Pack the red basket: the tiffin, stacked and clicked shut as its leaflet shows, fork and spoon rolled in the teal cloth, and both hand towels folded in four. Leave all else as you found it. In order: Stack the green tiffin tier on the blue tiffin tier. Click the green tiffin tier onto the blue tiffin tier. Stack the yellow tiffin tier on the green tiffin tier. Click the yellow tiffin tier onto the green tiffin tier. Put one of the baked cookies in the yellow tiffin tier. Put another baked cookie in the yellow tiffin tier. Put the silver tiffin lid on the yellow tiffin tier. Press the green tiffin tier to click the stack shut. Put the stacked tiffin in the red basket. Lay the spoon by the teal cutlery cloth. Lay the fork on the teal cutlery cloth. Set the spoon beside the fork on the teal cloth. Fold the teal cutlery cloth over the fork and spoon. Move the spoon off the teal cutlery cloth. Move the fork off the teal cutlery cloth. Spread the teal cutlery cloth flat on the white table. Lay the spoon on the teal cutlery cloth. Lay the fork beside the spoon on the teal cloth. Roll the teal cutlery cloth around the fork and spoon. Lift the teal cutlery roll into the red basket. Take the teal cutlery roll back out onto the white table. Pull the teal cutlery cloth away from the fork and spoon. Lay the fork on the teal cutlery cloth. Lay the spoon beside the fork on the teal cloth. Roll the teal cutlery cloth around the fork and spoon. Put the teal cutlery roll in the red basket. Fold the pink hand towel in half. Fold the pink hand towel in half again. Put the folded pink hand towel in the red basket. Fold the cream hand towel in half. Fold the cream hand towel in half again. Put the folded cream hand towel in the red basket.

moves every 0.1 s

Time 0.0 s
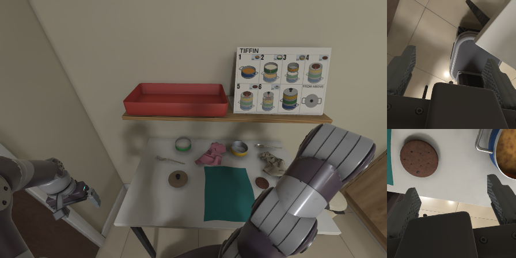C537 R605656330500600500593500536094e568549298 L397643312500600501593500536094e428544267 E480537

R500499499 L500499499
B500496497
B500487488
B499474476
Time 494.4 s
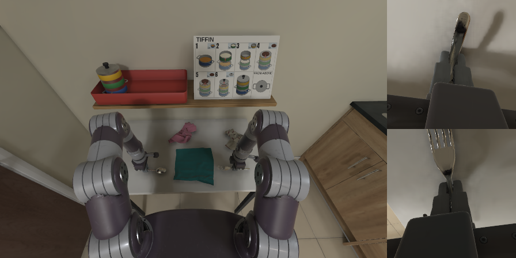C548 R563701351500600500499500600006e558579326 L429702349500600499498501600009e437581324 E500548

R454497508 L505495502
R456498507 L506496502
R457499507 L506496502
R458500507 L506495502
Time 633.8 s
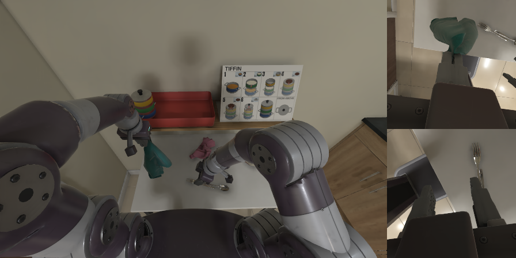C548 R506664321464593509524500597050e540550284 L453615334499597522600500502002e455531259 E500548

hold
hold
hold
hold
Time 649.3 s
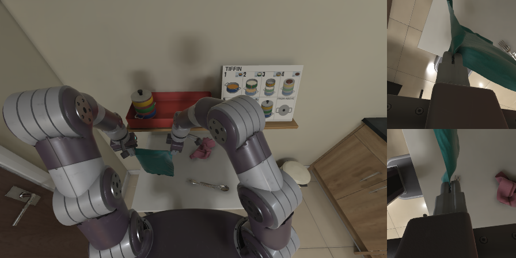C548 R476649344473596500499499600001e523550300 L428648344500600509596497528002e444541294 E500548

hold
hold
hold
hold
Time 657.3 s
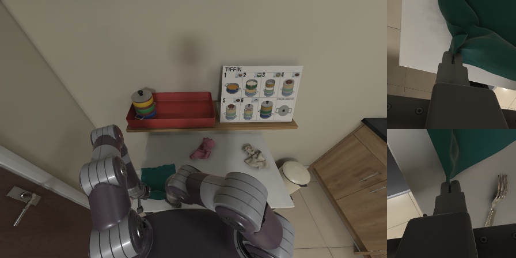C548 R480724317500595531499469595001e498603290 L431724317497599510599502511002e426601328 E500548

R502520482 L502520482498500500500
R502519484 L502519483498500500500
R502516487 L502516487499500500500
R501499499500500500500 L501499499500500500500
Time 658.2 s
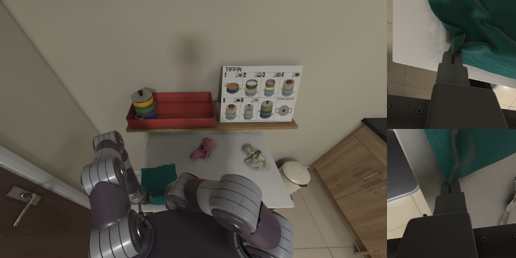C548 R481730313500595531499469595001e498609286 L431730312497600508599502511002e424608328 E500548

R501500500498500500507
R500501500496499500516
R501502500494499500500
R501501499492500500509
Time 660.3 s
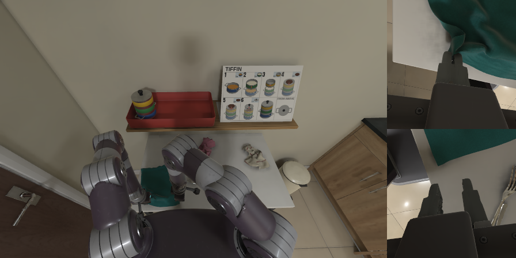C548 R484716315500600502498498600030e493589309 L431730312497600508599502511002e424608328 E500548

R516480516
R517483519
R517485523
R518487527499500499500e542499490
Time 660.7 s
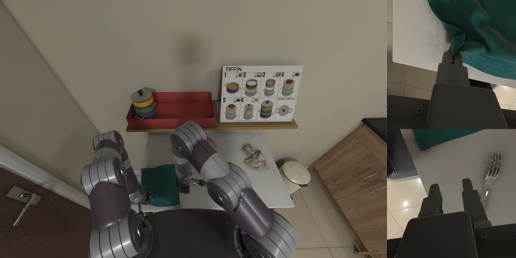C548 R491709324499600502498498600030e500582315 L431731312497600508599502511002e424609328 E500548

R519489531
R518492529e539508489
R513493525e534510486
R508498517e528514481
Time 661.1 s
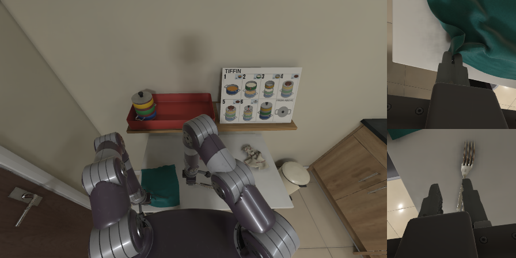C548 R497707334497600505498495600030e507582321 L431733312497600508599502511002e423611327 E500548

Re524513478
Re523514477
R503498507e523514477
Re523514477
Re509505500 L501499500
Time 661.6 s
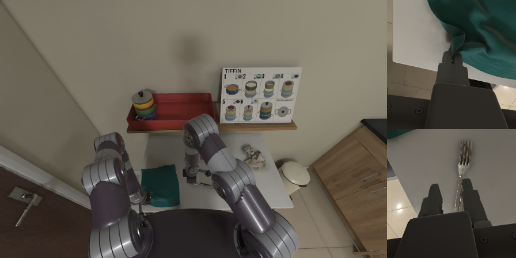C548 R498707336498600506498494600030e508581321 L431732312497600508599502511002e424610328 E500548

Re509504500
R501499499500500500500 L500497499
L499493498
L498488496500499500500
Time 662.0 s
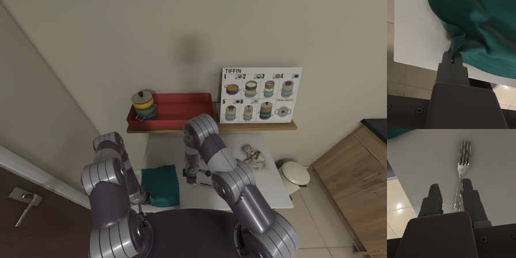C548 R498707336498600506498494600030e508581321 L431731311497600508599502511002e423609327 E500548

R501500498 L496485495500498501500
L495485494500497501500
L494489493
L493493492500498500500
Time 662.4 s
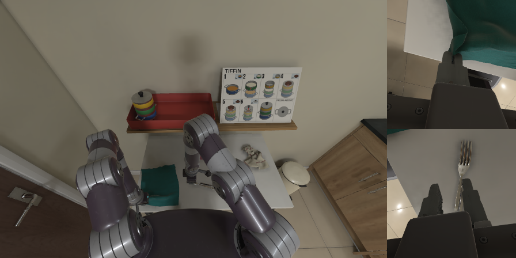C548 R498707336498600506498494600030e508581321 L429726309496600508599503514002e420604325 E500548

L493497491500497500500
L492500489
L491503488500498501500
L492505488500498501500
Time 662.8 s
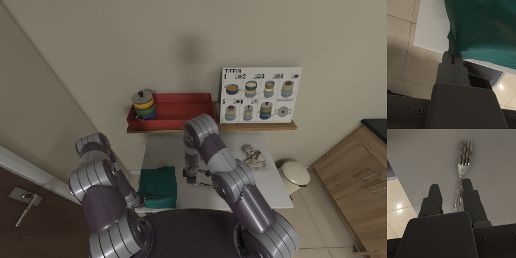C548 R498707336498600506498494600030e508581321 L425726305496600508598503517002e414605321 E500548

L494507489
L496509491500499501500
L497511493
L499511495
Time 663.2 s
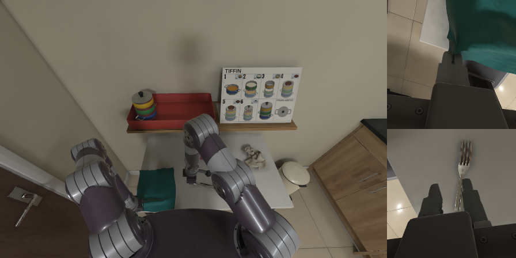C548 R498707336498600506498494600030e508581321 L423730302495600507598504519002e409610318 E500548

L500510496
L500506498
hold
hold
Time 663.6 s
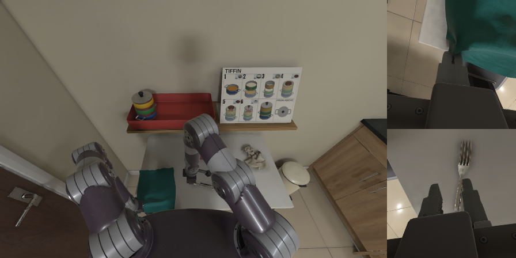C548 R498707336498600506498494600030e508581321 L422733301495600507598504519002e408613317 E500548

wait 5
R502500499
R507501499499501500500
R514504500498502500500
R522508502497503501500 L502499500
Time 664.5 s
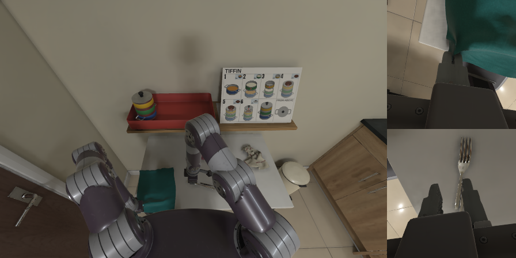C548 R500707336498600505499495600030e510582323 L422733301495600507598504519002e409613317 E500548

R530511502497505501500
R537513503497506501500 L501499499
R542515502498507501500
R545516501500508501500e537515518
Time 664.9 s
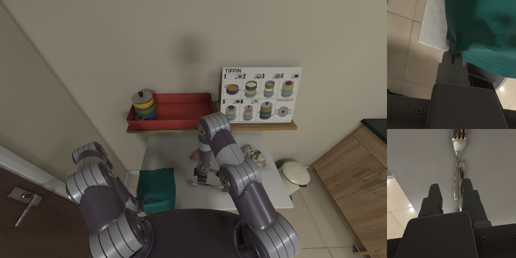C548 R515712338496600500508501600030e521586330 L422732301495600507598504519002e408612317 E500548

R547515499501508500500e537515516 L501499499e499500500
R552517500501508498500
R549518496500507497500
R538511496500505497500
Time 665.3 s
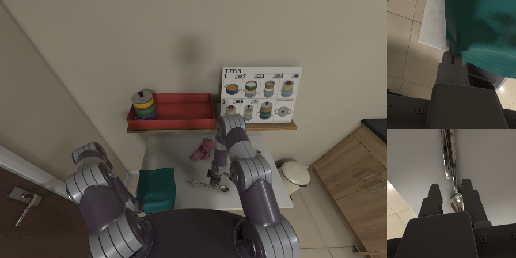C548 R534720337497600500519501598030e536593336 L422733301495600507598504519002e408613317 E500548

R530508495500503497500
R520505496500502497500
R509501497
hold
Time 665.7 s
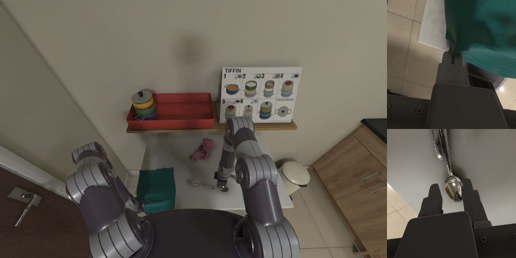C548 R542722336500600499522501597030e543595337 L422733301495600507598504519002e408613317 E500548

hold
R500500500
hold
L501501500
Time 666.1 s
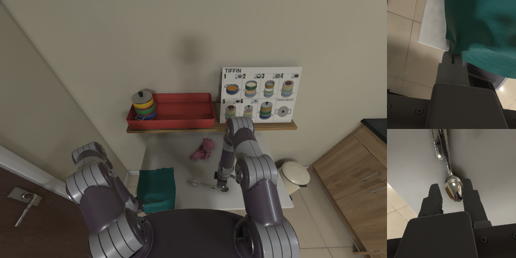C548 R542722336500600500522500597030e543596337 L422733301495600507598504519002e408613317 E500548

R501499499 L501503501500500500514
L501505501
L501505501500500500507
L501503500
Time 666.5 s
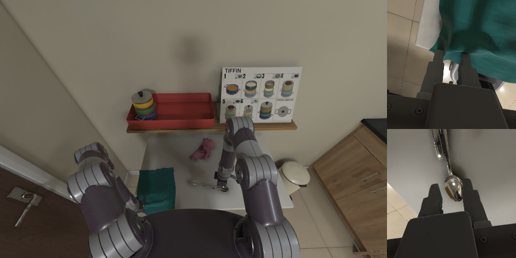C548 R542722336500600500522500597030e543595337 L422735301495600507598504519023e409615318 E500548

hold
L500497499
L500493499
L500490500
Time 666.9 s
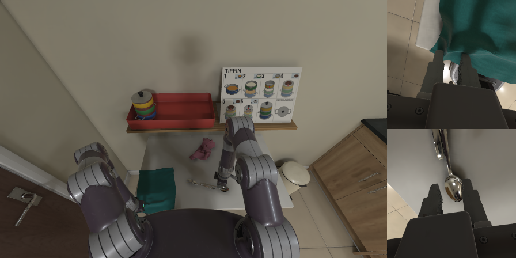C548 R542722336500600500522500597030e543595337 L422734302495600507598504519023e409614318 E500548

L501487499500500500503
L501487499
L501488499
L500492500
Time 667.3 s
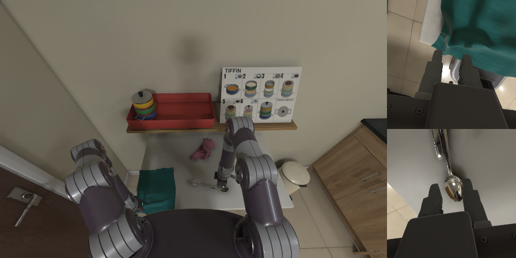C548 R542722336500600500522500597030e543595337 L422729302495600507598504519026e409609318 E500548

hold
hold
L501499499
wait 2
L501498499500501500500
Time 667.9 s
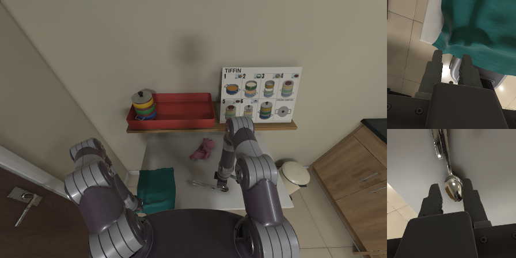C548 R542722336500600500522500597030e543595337 L422729302495600507598504519026e409608318 E500548

L503494502499504500500
L505489505498507499500
L509482508497512499500
L512478510497516498503
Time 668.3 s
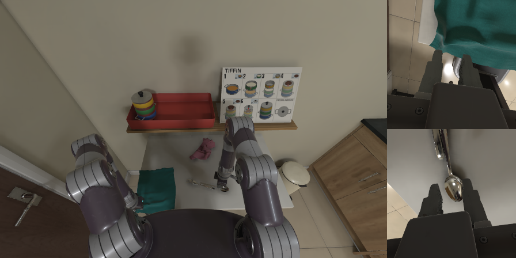C548 R543722336500600500522500597030e543595337 L424724304496600505600503509026e413603320 E500548

L515479511496518498500
L516483512496518498500
L516488512497518499500
L517493511498518499500
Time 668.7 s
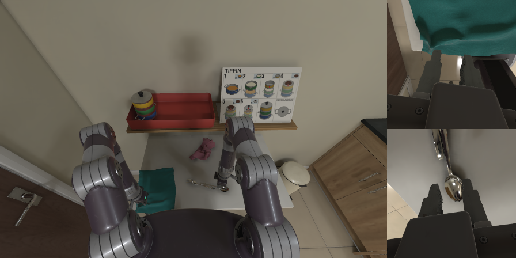C548 R542722336500600500522500597030e543595337 L431717309499600500598501483029e423594325 E500548

L518495512500519499500
L520496513500519499500
L521496512500518500500
L521496512500518500500
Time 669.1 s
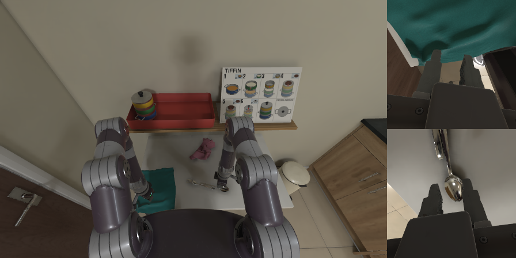C548 R542722336500600500522500597030e543595337 L439716315499600499590500457029e435591329 E500548

L522497512500518499500
L523497512500519499500
L524497512501519500500
L525497512501519500500
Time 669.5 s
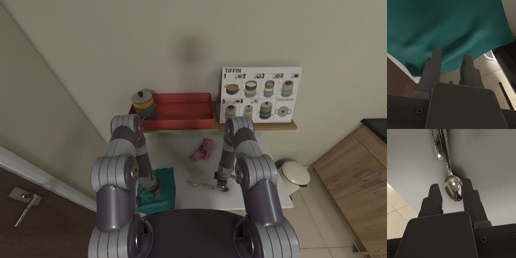C548 R542722336500600500522500597030e543595337 L448715320499600500575500434029e448589331 E500548

L526498512500518499500
L526498512500518499500
L527498512500519500500
L528498512500519500500
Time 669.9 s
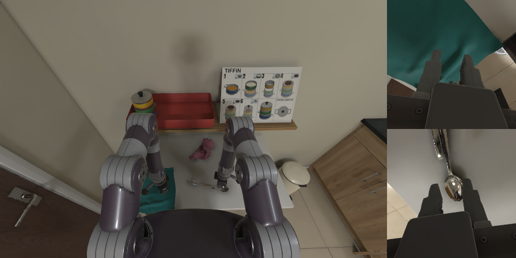C548 R542722336500600500522500597030e542595337 L459714326499600500555500416029e460588332 E500548

L529499512500518499500
L529500512500518499500
L530500512500518499500
L531500512500519500500
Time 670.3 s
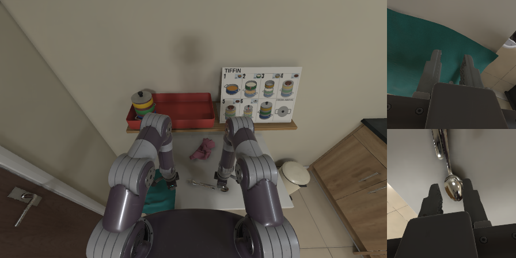C548 R542722336500600500522500597030e542595337 L472714331500600499531500405029e472588330 E500548

L532503512501519500500
L534506512500518499500
L536508512500518499500
L538510512500519500500
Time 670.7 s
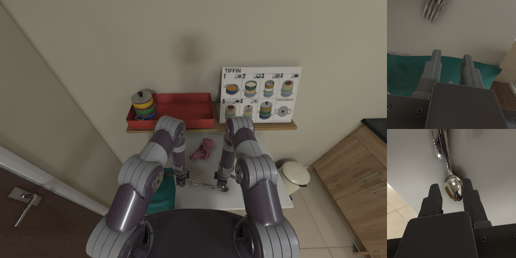C548 R542722336500600500522500597030e542595337 L485716336500600499507499400029e483591328 E500548

L539512512501519500500
L539513511501518500500
L533511508500514499500
L524508506500510499500
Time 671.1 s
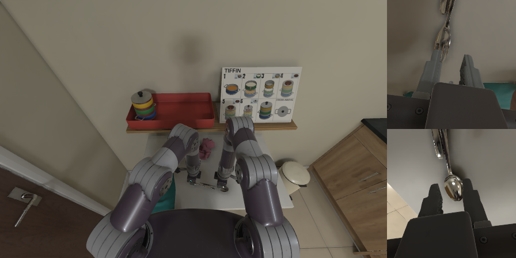C548 R542722336500600500522500597030e542595337 L502722341499600499479499402029e493598326 E500548

L512504503
L504500501501502499500
L500499499
hold
